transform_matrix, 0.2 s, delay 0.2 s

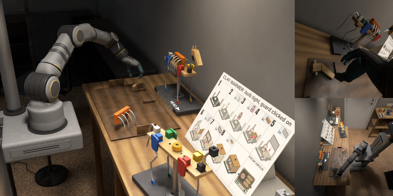R 519 343 88, 11 7 -99, 74 -67 3, 37, tips 13 15 104, 20 64 105, 5 64 105. Base. Camera 44 -1222 761, 29 85 -44, 95 -33 0
matrix: 0.662 0.741 0.110 0.519 0.739 -0.670 0.071 0.343 0.126 0.035 -0.991 0.088; gripper: 0.037; thumb: 0.013 0.015 0.104; index: 0.020 0.064 0.105; middle: 0.005 0.064 0.105
base: 0.000 0.000 0.000

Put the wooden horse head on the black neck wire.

matrix: 0.681 0.725 0.099 0.526 0.718 -0.689 0.101 0.360 0.141 0.002 -0.990 0.053
